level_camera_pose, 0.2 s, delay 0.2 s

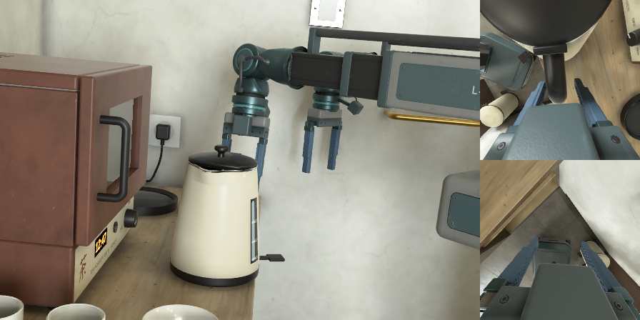R 213 281 1389, 0 100 0, 74 0 67, 80. L 21 277 1110, -5 98 -17, -96 0 29, 54. Camera 404, 2 20 98, 100 -8 0
R553570597500600500574500567080 L505569527495598483404500529054

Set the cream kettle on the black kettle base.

L502569517494598483404499529050
